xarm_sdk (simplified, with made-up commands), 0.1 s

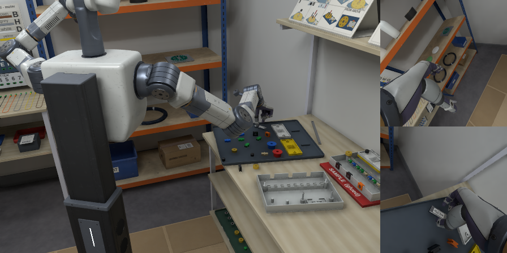R 653 -498 37, 0 0 -100, 89 -45 0, 21, tips 15 21 125, 16 71 126, 6 43 74, -10 40 66, -22 39 60. L 550 296 464, 0 0 -100, -100 0 0, 96, tips 15 12 123, 21 -106 124, 4 -106 125, -13 -107 122, -28 -104 102. Base. Camera -962 -608 814, 86 25 -44, 26 -97 -6
right.set_servo_cartesian([653.4, -497.8, 37.1, 179.8, 0.1, 63.5])
right.set_gripper_position(187)
right.move_thumb(15.1, 21.2, 124.6)
right.move_index(15.8, 71.3, 125.5)
right.move_middle(5.9, 43.4, 74.0)
right.move_ring(-10.2, 40.0, 66.4)
right.move_little(-21.6, 38.9, 59.6)
left.set_servo_cartesian([550.3, 296.2, 464.2, 180.0, 0.0, -90.0])
left.set_gripper_position(850)
left.move_thumb(15.1, 12.0, 123.1)
left.move_index(21.1, -105.7, 124.2)
left.move_middle(4.0, -106.2, 125.3)
left.move_ring(-12.5, -106.9, 121.5)
left.move_little(-28.1, -104.4, 102.2)
base.move(0.0, 0.0, 0.0)

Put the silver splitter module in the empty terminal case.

right.set_servo_cartesian([653.4, -497.8, 37.3, 179.8, 0.1, 63.5])
right.set_gripper_position(28)
right.move_thumb(15.6, 30.3, 122.1)
right.move_index(16.8, 59.6, 122.4)
right.move_middle(5.9, 43.4, 73.0)
right.move_ring(-10.2, 40.5, 65.3)
right.move_little(-20.8, 39.4, 59.3)
left.set_servo_cartesian([550.6, 296.3, 464.3, 179.9, 0.0, -90.0])
